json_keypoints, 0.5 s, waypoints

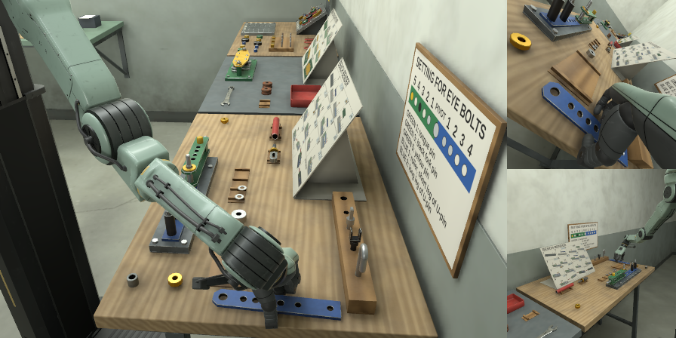R 657 -115 -1, 18 4 -98, -22 98 0, 29, tips 22 23 129, 22 90 130, 8 53 89, -13 48 79. Base. Camera 824 -647 626, -32 80 -50, 93 36 -1
{"arm": {"points": [635.4, -120.7, 116.9, 662.7, -139.4, -1.1, 651.9, -91.2, -0.9], "thumb": [21.9, 22.8, 128.7], "index": [21.9, 89.6, 129.6], "middle": [7.8, 52.9, 89.3], "ring": [-13.2, 48.4, 79.4]}, "base": [0.0, 0.0, 0.000]}

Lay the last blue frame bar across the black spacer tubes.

{"arm": {"points": [635.3, -121.7, 115.2, 662.0, -138.0, -2.7, 652.4, -95.2, -2.7], "thumb": [21.9, 24.2, 128.9], "index": [23.2, 81.5, 130.2], "middle": [7.8, 52.9, 89.4], "ring": [-13.2, 48.4, 79.5]}}
